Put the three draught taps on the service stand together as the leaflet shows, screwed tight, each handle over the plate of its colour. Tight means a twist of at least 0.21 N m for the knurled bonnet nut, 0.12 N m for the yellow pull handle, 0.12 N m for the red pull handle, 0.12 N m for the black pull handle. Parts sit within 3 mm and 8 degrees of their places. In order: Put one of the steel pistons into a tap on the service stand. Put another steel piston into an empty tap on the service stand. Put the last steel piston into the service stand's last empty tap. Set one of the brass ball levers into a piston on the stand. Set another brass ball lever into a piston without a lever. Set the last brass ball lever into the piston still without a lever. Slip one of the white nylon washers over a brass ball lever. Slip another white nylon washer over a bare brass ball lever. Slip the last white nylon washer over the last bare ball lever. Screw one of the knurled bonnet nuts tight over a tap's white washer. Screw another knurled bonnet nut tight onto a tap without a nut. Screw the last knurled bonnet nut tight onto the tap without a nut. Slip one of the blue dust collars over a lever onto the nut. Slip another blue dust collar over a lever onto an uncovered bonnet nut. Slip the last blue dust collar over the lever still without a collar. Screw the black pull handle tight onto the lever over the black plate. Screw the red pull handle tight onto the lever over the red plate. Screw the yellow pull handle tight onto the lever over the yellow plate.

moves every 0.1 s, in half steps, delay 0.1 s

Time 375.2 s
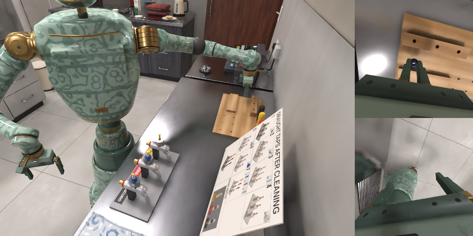C537 R367689388500600499403500476110e305629426 L600654503508600498468501405015e529594532

L425474427e484492523
L421478425501504503500e490488517
L421478422e496484511
L421478422499504502500e502482504
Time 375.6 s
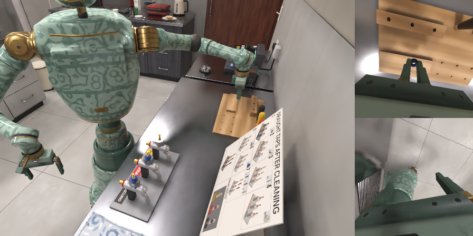C537 R367689388500600500403500476110e305628426 L587649489508600499466502406015e527593535

L421476422501504503500e508478498
L419476424501504503500e516476489
L421476422501504503500e521478480
L421476422501504503500e524482475
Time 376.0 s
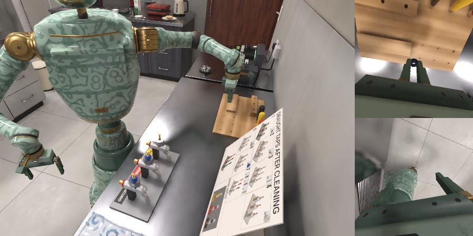C537 R367689388500600499403500476110e305629426 L568644471508600500463503407015e530587534

L422476423499504502500
L421478425499504502500
L421476422501506503500
L419476421e540476437
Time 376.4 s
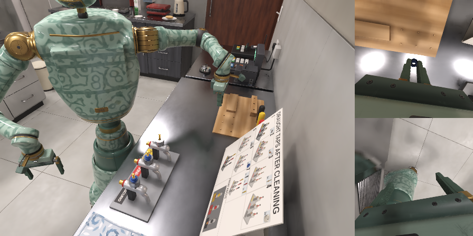C537 R367689388500600500403500476110e305629426 L552639454508600500460503408015e536581526

L421476422501504503500e539482427
L422476423502504501500e537482418
L421476422500504500500
L421476422499504502500
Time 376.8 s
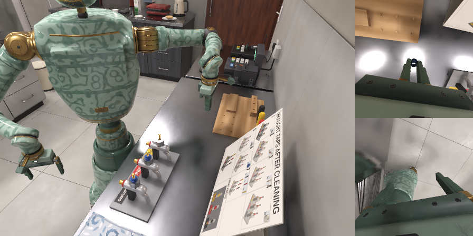C537 R367689388500600499403500476110e305628426 L536634438508600500458504409015e545577508

L419476424501504503500
L421476425501504503500
L422476423500504500500
L422474423500504500500
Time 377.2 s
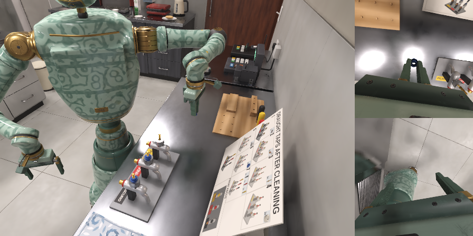C537 R367689388500600499403500476110e305628426 L519629421507600501455504411015e548572485

L422474423499504502500
L422476423499504502500e478466389
L422476423500504500500
L424474424500504500500
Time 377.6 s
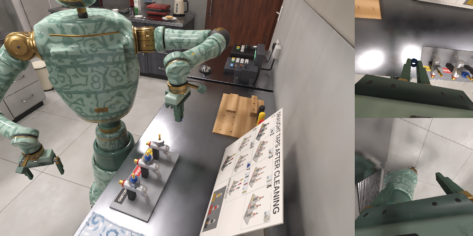C537 R367689388500600499403500476110e305628426 L503624405507600502453505412015e543565460

L428480429499504502500
L438486440499504502500
L457502458
L478514478
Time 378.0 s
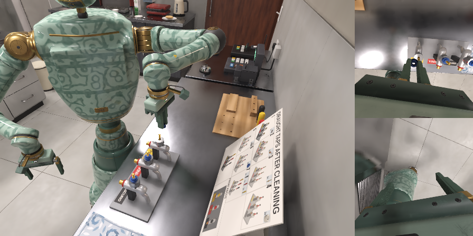C537 R367689388500600500403500476110e305628426 L490622392507600502451505413015e535561444

L493512491
hold
L500500500
hold
hold
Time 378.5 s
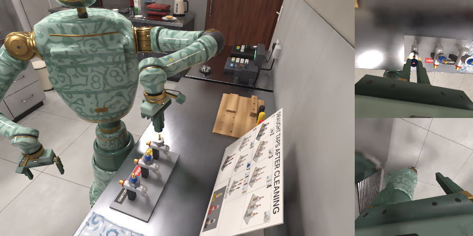C537 R367689388500600500403500476110e305628426 L489623391507600501451505413015e534562443

L499508502
L499518502
L499522502
L499518502
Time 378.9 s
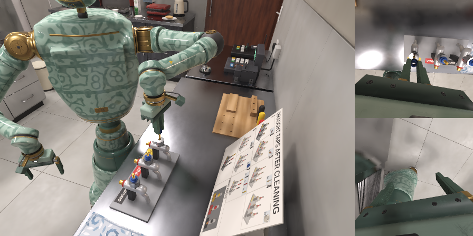C537 R367689388500600500403500476110e305628426 L489626391507600502451505413015e534563442

L499516502
L500516500
L500524500
L502536501500502500500
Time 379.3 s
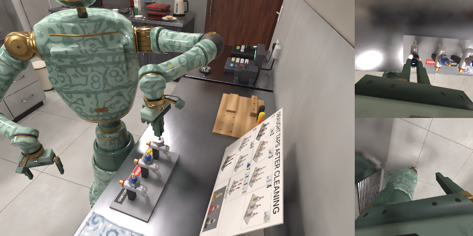C537 R367689388500600499403500476110e305628426 L489629391507600501451505413016e534565442

L500528500
L499516502
L499506502
hold
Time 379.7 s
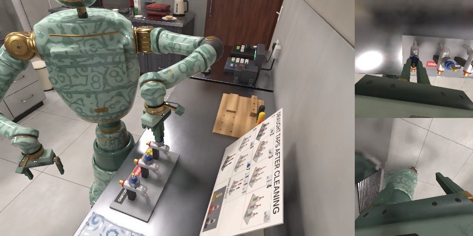C537 R367689388500600500403500476110e305628426 L489635391507600501450505414015e535568441

hold
L500500500500500500516
hold
hold
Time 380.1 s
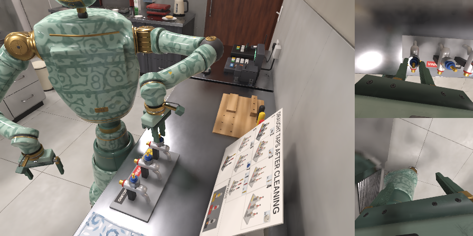C537 R367689388500600500403500476110e305628426 L489635391507600501450505414031e535568442

hold
L499488502
L499470502
L512448507500498500500
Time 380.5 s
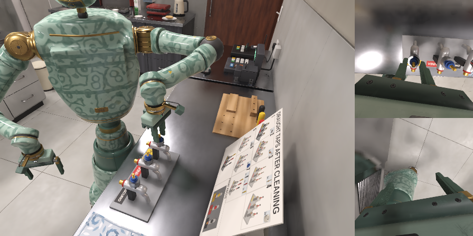C537 R367689388500600500403500476110e305628426 L489632391507600501450504414031e535567442

L533430519
L558436532499498502511
L581462544499496502500
L596490550502494501500
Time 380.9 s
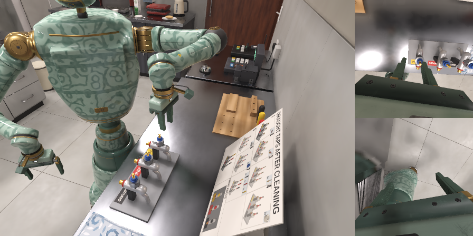C537 R367689388500600500403500476110e305628426 L497621396506600500451503413042e538562449

L599506552502494501500
L598514554502496501500
L598516554502496501500
L600514555500494500500
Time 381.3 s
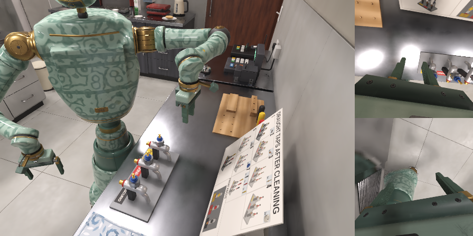C537 R367689388500600500403500476110e305628426 L520622409504600501455503411042e547567474

L601514553500494500500
L599514552500496500500
L597514553502496501500
L597514553500494500500
